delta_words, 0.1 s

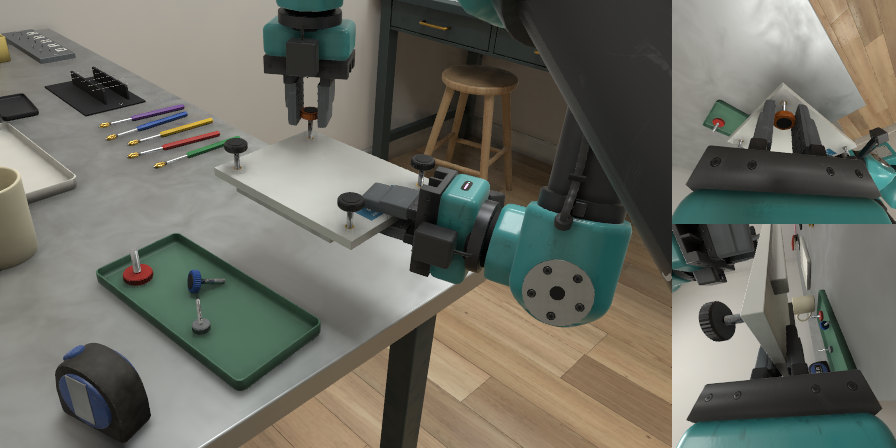R 49 300 519, -89 -2 46, -1 100 2, 10. L -24 258 666, 1 100 0, 98 -1 -18, 24. Camera 405, 1 53 85, 100 -3 0

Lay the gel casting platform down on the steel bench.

R up 1 tipaway 0 close 10 L right 0 open 10
